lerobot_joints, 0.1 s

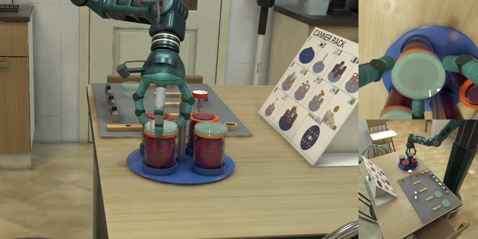R joints 63 24 68 -33 -69 -121, 250 -450 114, 0 0 -100, 43 90 0, 70, tips 0 -43 152, 37 22 152, -37 22 152. Torso joints 783. Base. Camera -175 -1592 509, 36 88 -30, 93 -36 5
{"j1.pos": 62.6, "j2.pos": 24.3, "j3.pos": 67.8, "j4.pos": -33.2, "j5.pos": -68.9, "j6.pos": -121.4, "grip.pos": 47, "thumb_x.pos": 0.0, "thumb_y.pos": -43.0, "thumb_z.pos": 152.2, "index_x.pos": 37.4, "index_y.pos": 21.6, "index_z.pos": 152.1, "middle_x.pos": -37.4, "middle_y.pos": 21.6, "middle_z.pos": 152.1, "t1.pos": 783.4, "forward.pos": 0.0, "left.pos": 0.0, "turn_left.pos": 0.0}

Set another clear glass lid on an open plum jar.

{"j1.pos": 62.5, "j2.pos": 24.0, "j3.pos": 73.6, "j4.pos": -32.3, "j5.pos": -73.6, "j6.pos": -124.5, "grip.pos": 51, "thumb_x.pos": 0.0, "thumb_y.pos": -47.0, "thumb_z.pos": 152.2, "index_x.pos": 41.0, "index_y.pos": 23.6, "index_z.pos": 152.1, "middle_x.pos": -40.9, "middle_y.pos": 23.6, "middle_z.pos": 152.1, "t1.pos": 783.5, "forward.pos": 0.0, "left.pos": 0.0, "turn_left.pos": 0.0}
